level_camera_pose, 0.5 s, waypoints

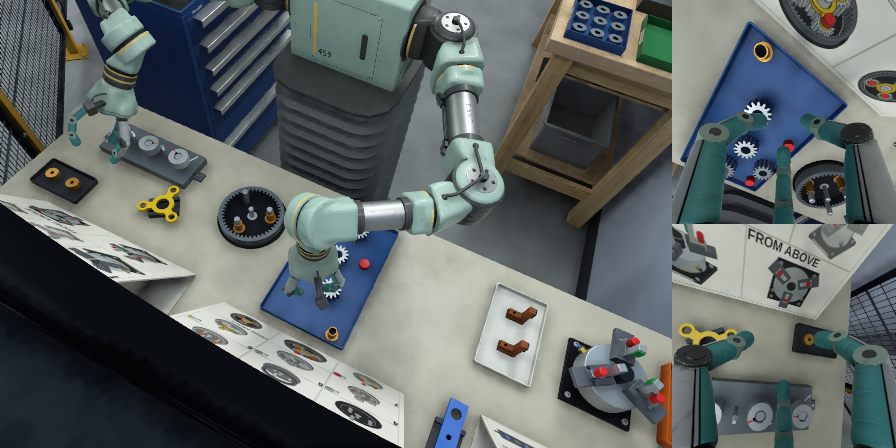R -457 734 632, -41 81 -42, -74 -3 67, 77, tips 0 -46 146, 40 23 146, -40 23 147. L 7 800 354, 0 100 1, -76 0 -65, 44, tips 0 30 147, 26 -15 146, -26 -15 146. Base. Camera 896, 6 85 52, 100 -7 0
R386684408459581458426497567077t500500500i500500500m500500500 L502700339500600501424500435044t500500500i500500500m500500500 B500500500

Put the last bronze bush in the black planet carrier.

Rm500501500 L513704319500600500431500428044m499499500
